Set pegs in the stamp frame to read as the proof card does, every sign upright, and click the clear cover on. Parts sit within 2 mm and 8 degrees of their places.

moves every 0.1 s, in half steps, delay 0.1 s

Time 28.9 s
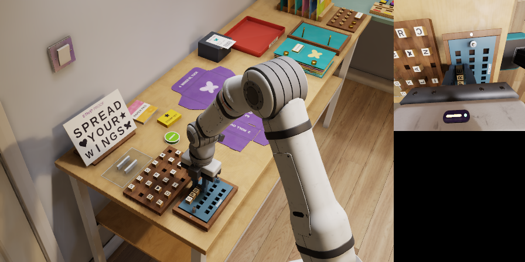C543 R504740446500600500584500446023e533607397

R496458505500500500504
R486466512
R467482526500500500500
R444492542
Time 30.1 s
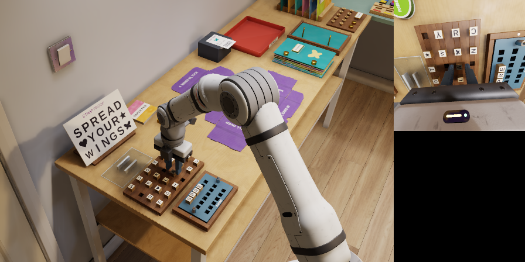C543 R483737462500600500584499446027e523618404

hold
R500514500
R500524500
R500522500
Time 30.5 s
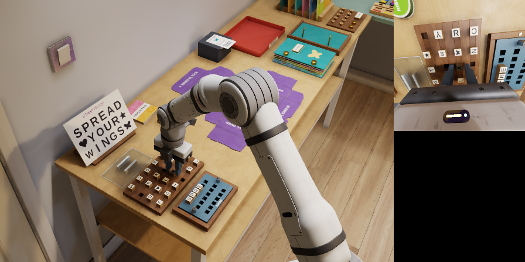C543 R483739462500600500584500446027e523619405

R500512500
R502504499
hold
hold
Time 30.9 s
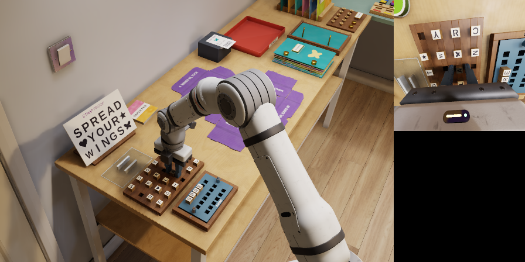C543 R483742462500600500584500446027e522620406

R500498500500500500473
hold
R500500500
hold
hold
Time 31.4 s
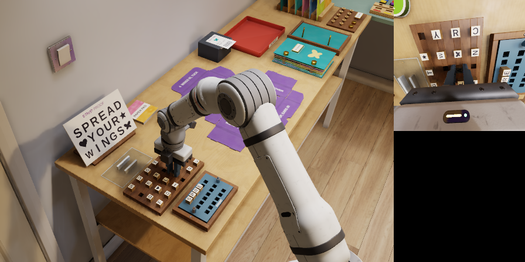C543 R483741462500600500584500446015e522620406

hold
R500496500
R500476500
R502454499
R513442494
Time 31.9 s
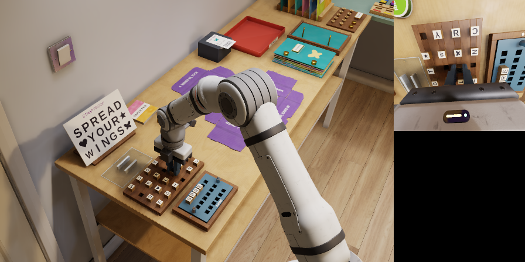C543 R483738462500600500584500446015e523619405

R527444486
R551458475
R571474462
R584488456
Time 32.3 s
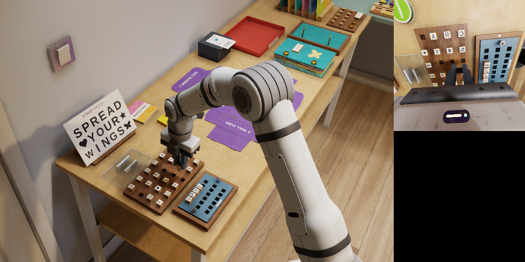C543 R491728458500600500584500446015e529611400

R582498457
R562512469
R538518481
R518514490
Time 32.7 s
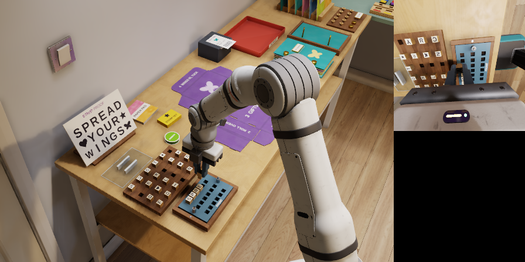C543 R505729450500600500584500446015e537604394

hold
hold
hold
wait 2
R500516500
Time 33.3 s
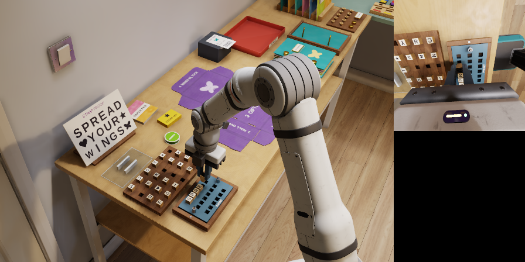C543 R507730450500600500584500446015e538604395

R497530500
R497536500
R499530498
R502524499
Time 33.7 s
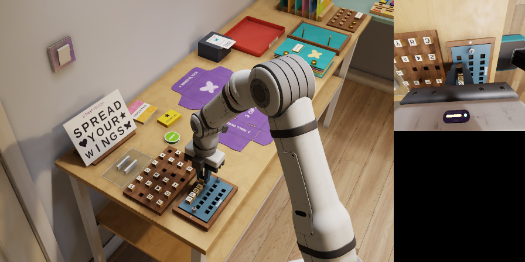C543 R506735450500600500584500446015e536606397

R502520499
R500512500
R500504500
hold
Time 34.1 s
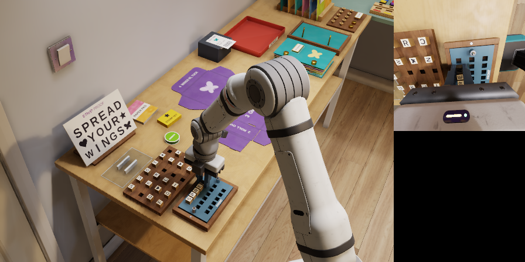C543 R507739450500600500584500446015e535608399

hold
R500502500500500500510
R500502500500500500508
hold
hold
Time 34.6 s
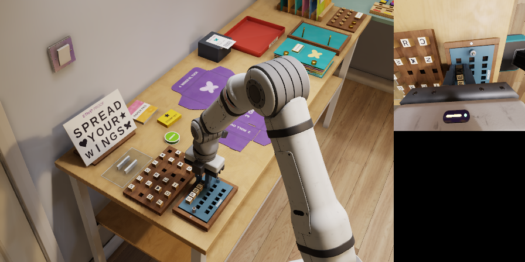C543 R507739450500600500584500446020e535608399

R500488500
R500468500
R494458499500494500504
R484464494500482500500
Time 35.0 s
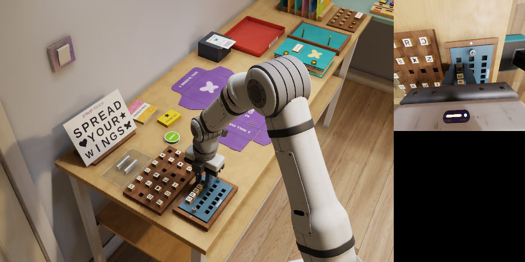C543 R507738450500600500584500446023e536607398

R463480489500460500500
R440492481500434500500
R424498475500414500500
R417500472500406500500
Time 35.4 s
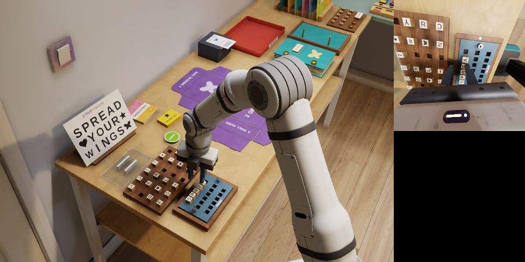C543 R499732447500600500596500471027e533605394

R416500473500404500500
R416500473501404502500
R417504472501406502500
R419510471500408500500
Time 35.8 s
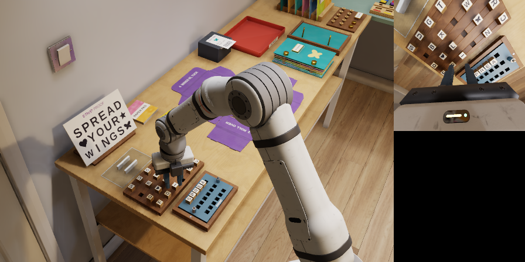C543 R482732442500600500592500539027e525608392

R431520478500422500500
R453528484500446500500
R475524493498470501500
hold
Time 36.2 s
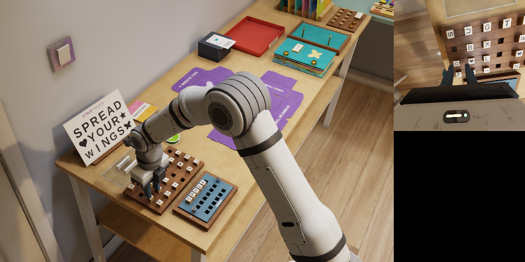C543 R468736437501600500558499581027e516613391

R500502500
hold
hold
R498514501
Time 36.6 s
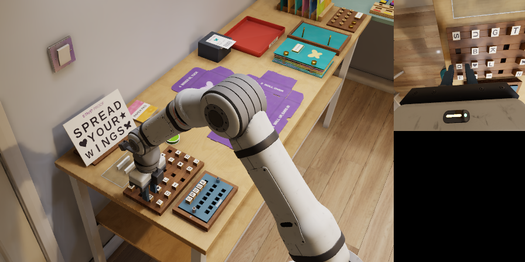C543 R466737437500600499554500584027e515614391

R497528502
R497526500
R500512500500500500473
R500502500
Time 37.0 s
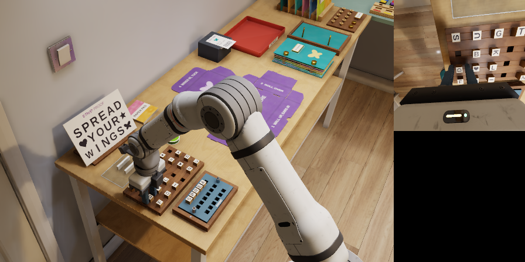C543 R466741437500600499554500584027e513616393

hold
hold
hold
hold
